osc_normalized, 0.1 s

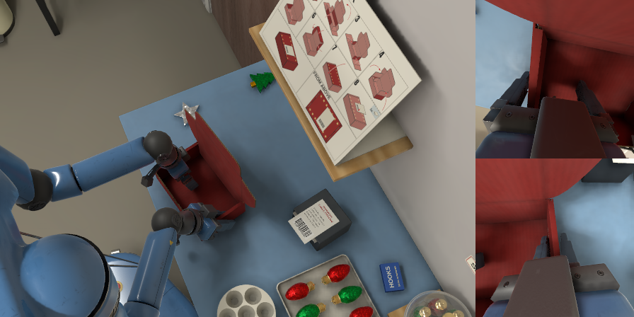R 436 -113 31, 63 -24 -74, -13 -97 20, 25. L 453 84 16, 18 -5 -98, -16 -99 3, 93. Base. Camera 148 -522 1479, 28 32 -90, 71 -70 -3

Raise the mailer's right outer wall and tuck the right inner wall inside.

[0.000, -0.005, 0.000, -0.028, 0.002, 0.000, 0.56, 0.000, 0.000, 0.000, 0.000, 0.000, 0.000, -0.99, 0.000, 0.000, 0.000]
